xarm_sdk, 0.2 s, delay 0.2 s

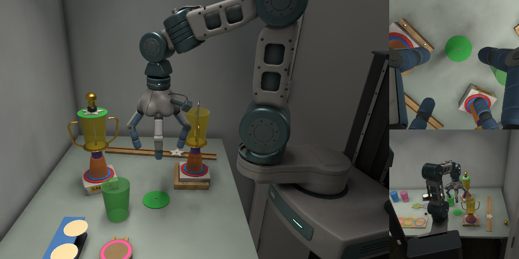R 446 -190 189, -1 0 -100, 98 -21 -1, 96, tips 0 -58 158, 58 0 157, 0 58 158, -58 0 157. Base. Camera 578 499 553, -29 -86 -41, -95 30 5
arm.set_servo_cartesian([445.8, -190.3, 189.2, -179.5, 0.2, 78.1])
arm.set_gripper_position(511)
arm.move_thumb(0.0, -57.7, 157.6)
arm.move_index(57.8, 0.0, 157.4)
arm.move_middle(0.0, 57.8, 157.7)
arm.move_ring(-57.5, 0.0, 157.3)
base.move(0.0, 0.0, 0.0)

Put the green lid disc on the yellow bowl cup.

arm.set_servo_cartesian([453.8, -185.6, 88.4, -180.0, 0.4, 72.7])
arm.set_gripper_position(509)
arm.move_thumb(0.0, -57.5, 157.6)
arm.move_index(57.5, 0.0, 157.4)
arm.move_middle(0.0, 57.4, 157.6)
arm.move_ring(-57.1, 0.0, 157.3)
